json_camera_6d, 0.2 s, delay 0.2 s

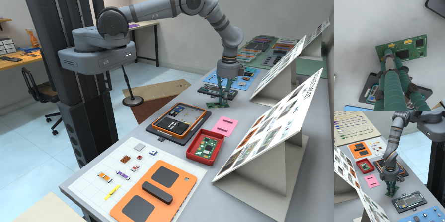R 279 -49 973, 3 85 52, -83 31 -46, 17. Base. Camera 488, -2 -85 -52
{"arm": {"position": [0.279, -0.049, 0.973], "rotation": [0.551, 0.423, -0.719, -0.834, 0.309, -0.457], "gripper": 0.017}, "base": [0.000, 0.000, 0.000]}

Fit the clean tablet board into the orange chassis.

{"arm": {"position": [0.279, -0.055, 0.969], "rotation": [0.552, 0.423, -0.719, -0.833, 0.310, -0.458], "gripper": 0.000}, "base": [0.000, 0.000, 0.000]}
